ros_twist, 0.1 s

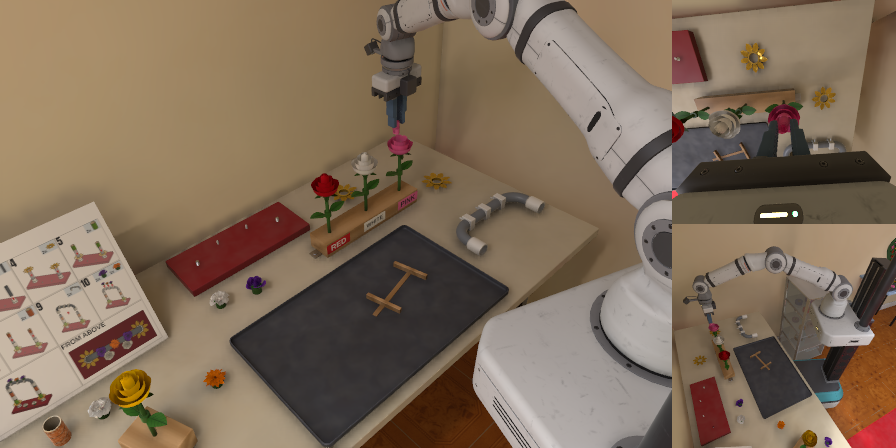R 785 8 952, 1 -1 -100, 34 -94 1, 16. Base. Camera -202 500 1553, 73 -24 -63, -36 -93 -6

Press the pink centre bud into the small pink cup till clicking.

twist: {linear: {x: 0.000, y: 0.000, z: 0.000}, angular: {x: 0.00, y: 0.00, z: 0.00}}
gripper: {position: 0.014}
cmd_vel: {linear: {x: 0.000, y: 0.000}, angular: {z: 0.00}}
